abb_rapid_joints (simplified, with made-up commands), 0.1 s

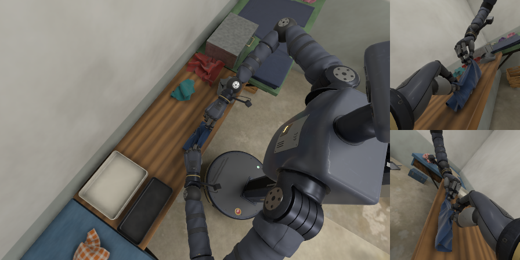R joints 81 47 -117 119 -43 5 107, 379 -8 96, 5 43 -90, 9 90 43, 0, tips 17 45 122, 25 57 126, 6 53 125, -10 43 56, -22 42 51. L joints 9 65 -56 116 13 19 37, 375 112 69, 27 -68 -69, -44 55 -71, 0, tips 12 -40 126, 17 -51 126, 6 -51 127, -10 -43 56, -22 -42 51. Torso joints 716. Base. Camera 311 347 876, 14 -35 -92, -85 -52 7
T_ROB_R: MoveAbsJ [80.5,47.0,-117.0,118.6,-43.4,4.8,106.9], v10, fine, tool0;
T_ROB_R: g_MoveTo 0.0;
T_ROB_R: Set_thumb [17.3,45.2,122.3];
T_ROB_R: Set_index [24.7,56.5,125.7];
T_ROB_R: Set_middle [5.6,53.4,125.1];
T_ROB_R: Set_ring [-10.2,42.6,55.8];
T_ROB_R: Set_little [-21.8,41.5,50.7];
T_ROB_L: MoveAbsJ [9.0,64.7,-56.1,116.1,12.9,19.1,36.6], v10, fine, tool0;
T_ROB_L: g_MoveTo 0.0;
T_ROB_L: Set_thumb [12.0,-40.0,125.7];
T_ROB_L: Set_index [17.4,-51.0,125.6];
T_ROB_L: Set_middle [6.2,-51.0,127.4];
T_ROB_L: Set_ring [-9.9,-42.8,55.7];
T_ROB_L: Set_little [-21.8,-41.6,50.8];
Set_torso [716.5];
Set_base [0.0,0.0,0.0];

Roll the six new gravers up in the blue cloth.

T_ROB_R: MoveAbsJ [81.1,46.8,-116.5,118.0,-42.9,5.7,107.1], v50, fine, tool0;
T_ROB_R: g_MoveTo 0.1;
T_ROB_R: Set_thumb [17.3,60.9,115.2];
T_ROB_R: Set_index [21.5,44.1,120.8];
T_ROB_R: Set_middle [5.6,44.2,119.9];
T_ROB_R: Set_little [-21.4,41.5,50.6];
T_ROB_L: MoveAbsJ [14.2,66.3,-59.6,117.2,12.0,16.1,41.3], v300, fine, tool0;
T_ROB_L: g_MoveTo 0.1;
T_ROB_L: Set_thumb [17.6,-68.4,114.2];
T_ROB_L: Set_index [19.5,-34.9,119.6];
T_ROB_L: Set_middle [4.6,-36.4,119.0];
T_ROB_L: Set_ring [-10.1,-42.6,56.1];
T_ROB_L: Set_little [-21.0,-41.2,51.0];
